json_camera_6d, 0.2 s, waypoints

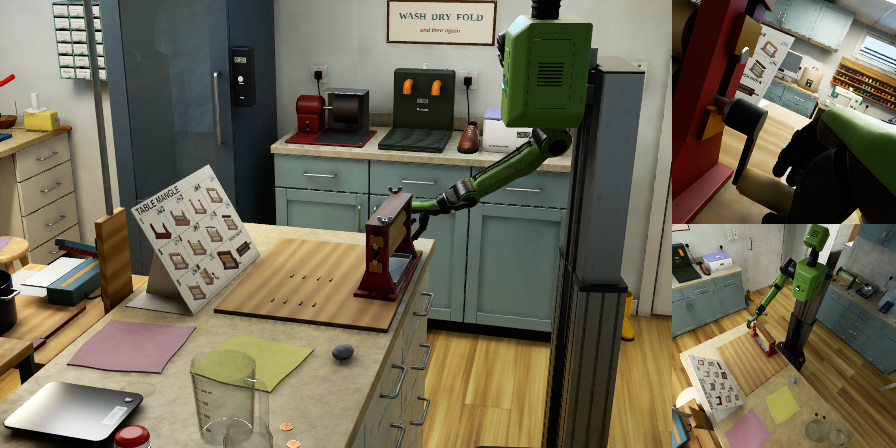R 196 34 2381, -46 87 17, -88 -47 7, 34, tips 15 23 124, 24 71 125, 7 71 125, -10 40 66. Base. Camera 889, -1 -94 -34
{"arm": {"position": [0.196, 0.034, 2.381], "rotation": [-0.144, 0.117, -0.983, -0.878, -0.473, 0.072], "gripper": 0.034, "thumb": [0.015, 0.023, 0.124], "index": [0.024, 0.071, 0.125], "middle": [0.007, 0.071, 0.125], "ring": [-0.010, 0.040, 0.066]}, "base": [0.000, 0.000, 0.000]}

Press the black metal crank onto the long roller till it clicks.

{"arm": {"position": [0.203, 0.040, 2.380], "rotation": [-0.143, 0.116, -0.983, -0.879, -0.471, 0.072], "gripper": 0.034, "thumb": [0.015, 0.022, 0.124], "index": [0.024, 0.071, 0.125], "middle": [0.006, 0.072, 0.125], "ring": [-0.010, 0.040, 0.066]}, "base": [0.000, 0.000, 0.000]}
